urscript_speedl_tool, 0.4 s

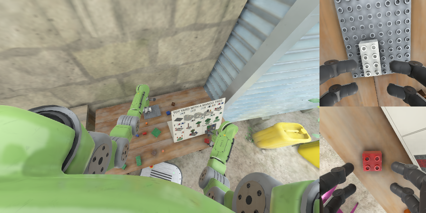R 401 849 219, 0 100 0, 29 0 96, 54, tips 18 -35 146, 18 35 147, -18 35 147, -18 -35 147. L -122 833 502, 0 100 -1, 10 -1 -100, 41, tips 19 29 130, 18 -28 130, -18 -28 131, -18 29 130. Base. Camera 892, 0 85 53, 100 0 0

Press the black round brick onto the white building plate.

speedl(in_tool([0.000, 0.000, 0.000, 0.00, 0.00, 0.00]), a=5) # right
rq_move(145) # right
set_thumb([0.000, 0.000, 0.000]) # right
set_index([0.000, 0.000, 0.000]) # right
set_middle([0.000, 0.000, 0.000]) # right
set_ring([0.000, 0.000, 0.000]) # right
speedl(in_tool([-0.055, 0.032, -0.049, 0.03, 0.00, 0.93]), a=5) # left
rq_move(171) # left
set_thumb([0.000, 0.000, 0.000]) # left
set_index([0.000, 0.000, 0.000]) # left
set_middle([0.000, 0.000, 0.000]) # left
set_ring([0.000, 0.000, 0.000]) # left
set_base([0.000, 0.000, 0.000])
